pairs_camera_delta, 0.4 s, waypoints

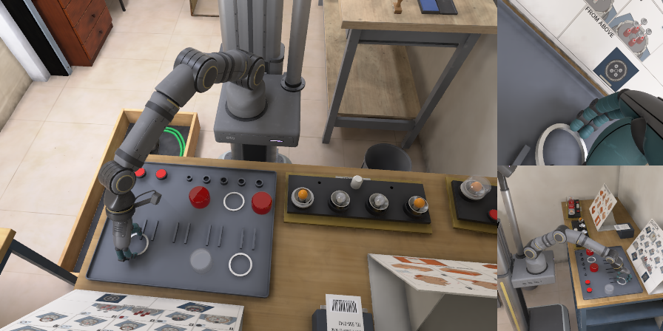R -295 204 870, 6 44 90, -23 88 -41, 43, tips 12 10 105, 20 64 105, 6 67 106. Base. Camera 1735, -3 -55 -83

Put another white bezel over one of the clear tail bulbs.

position x=+29 y=-47 z=-61 rotation rx=-0.2 ry=-0.3 rz=-0.4 grip=-21 thumb thumb_x=+2 thumb_y=+21 thumb_z=-3 index index_x=-1 index_y=-9 index_z=-1 middle middle_x=+0 middle_y=-10 middle_z=-2 | base forward=+0 left=+0 turn_left=+0.0
